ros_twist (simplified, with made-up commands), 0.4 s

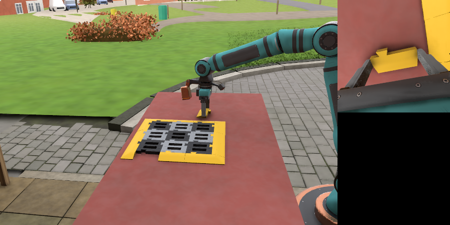R 724 -195 829, 0 0 -100, -1 100 0, 99. Base. Camera 468 1278 1407, 27 -89 -37, -96 -28 -4

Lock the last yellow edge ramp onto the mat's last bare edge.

twist: {linear: {x: 0.039, y: 0.127, z: 0.060}, angular: {x: 0.00, y: 0.00, z: 0.49}}
gripper: {position: 0.088}
cmd_vel: {linear: {x: 0.000, y: 0.000}, angular: {z: 0.000}}
